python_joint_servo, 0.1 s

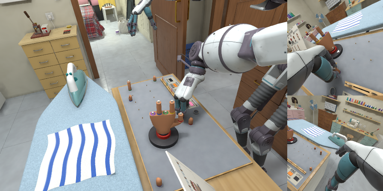R joints 76 76 -43 113 -94 64 -156, 662 -364 267, -6 25 -97, 97 24 0, 119, tips 21 -14 152, 30 130 154, 6 130 154. L joints 118 34 -120 121 51 -92 137, 623 126 45, 1 2 -100, -74 -68 -2, 1, tips 22 -43 153, 25 -76 154, 9 -54 89. Torso joints 477. Camera 872 660 573, -13 -79 -60, -97 22 -10
right.servo_j([1.323, 1.328, -0.744, 1.970, -1.635, 1.111, -2.722])
right.gripper.move(0.119)
right.move_thumb(0.021, -0.014, 0.152)
right.move_index(0.030, 0.130, 0.154)
right.move_middle(0.006, 0.130, 0.154)
left.servo_j([2.061, 0.598, -2.090, 2.113, 0.892, -1.605, 2.386])
left.gripper.move(0.001)
left.move_thumb(0.022, -0.043, 0.153)
left.move_index(0.025, -0.076, 0.154)
left.move_middle(0.009, -0.054, 0.089)
torso.move(0.477)

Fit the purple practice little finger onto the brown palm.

right.move_thumb(0.021, -0.013, 0.152)
right.move_middle(0.006, 0.130, 0.155)
left.servo_j([2.069, 0.602, -2.083, 2.120, 0.900, -1.611, 2.381])
left.gripper.move(0.000)
left.move_thumb(0.024, -0.065, 0.145)
left.move_index(0.028, -0.055, 0.147)
left.move_middle(0.009, -0.054, 0.085)
